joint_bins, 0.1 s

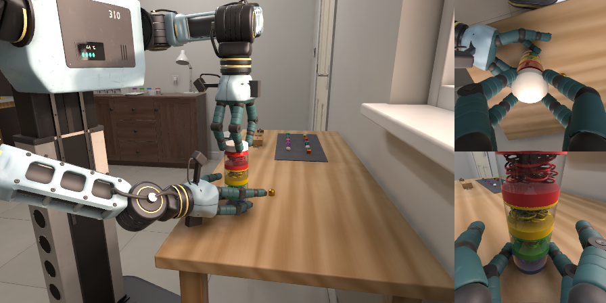R joints 43 40 -88 87 9 23 129, 460 17 818, 30 93 -19, 95 -31 0, 112, tips 19 -66 131, 19 66 131, -19 30 137, -19 -30 137. L joints 94 18 -100 91 -86 81 166, 461 18 930, -1 0 -100, -7 100 0, 30, tips 19 22 130, 19 -24 131, -19 -24 131, -19 23 131. Torso joints 695. Base. Camera 736 -501 1077, -48 84 -27, 87 49 -2

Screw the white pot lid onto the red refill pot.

128 128 128 128 128 128 128 255 128 128 128 128 128 128 128 128 128 128 128 128 128 128 128 129 127 128 119 34 128 128 128 128 128 128 128 128 128 128 128 128 128 128 128 128
